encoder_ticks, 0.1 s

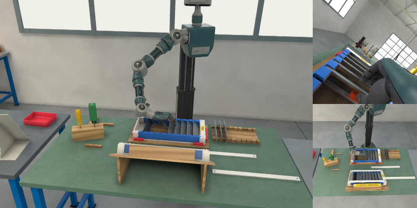R joints 25 57 -52 56 -27 68 61, 467 -311 60, 18 50 -85, 29 80 53, 22, tips 13 23 125, 21 60 126, 4 60 126, -13 68 122, -28 70 109. Torso joints 881. Base. Camera 1876 -787 926, -87 23 -43, 26 97 0
2328,2691,1462,2688,1736,2823,2738,22,13,23,125,21,60,126,4,60,126,-13,68,122,-28,70,109,881,0,0,2048

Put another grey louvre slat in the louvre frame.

2317,2737,1471,2737,1750,2820,2755,22,13,23,125,22,59,126,4,60,126,-13,68,122,-28,70,109,881,0,0,2048
